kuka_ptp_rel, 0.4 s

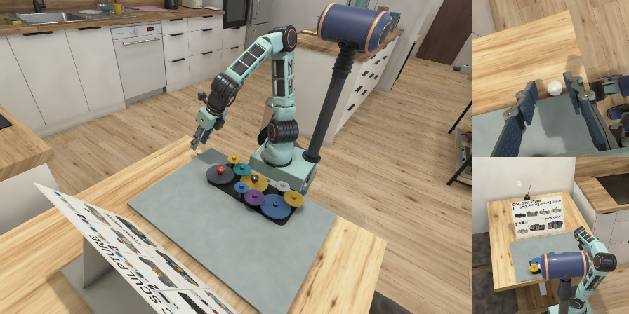R joints -50 -20 -60 122 138 -71 100, 316 -230 819, -2 -38 -92, -100 6 -1, 45. Torso joints 55. Base. Camera 931 282 1372, -69 -38 -61, -54 84 9

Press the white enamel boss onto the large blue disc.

PTP_REL {A1 -0.58, A2 2.37, A3 -3.06, A4 3.48, A5 -0.14, A6 5.68, A7 0.95}
